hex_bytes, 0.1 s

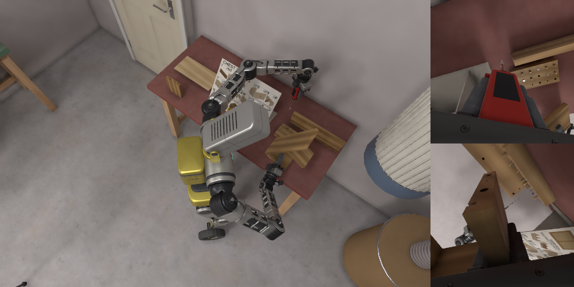R 341 1476 632, 44 -11 89, -37 88 30, 18. L 434 1308 940, 0 100 1, 37 1 -93, 42. Base. Camera 1580, -2 90 43, 100 2 0

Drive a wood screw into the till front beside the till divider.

77388D82C86480598BFFF800800800800800800B5D800800800
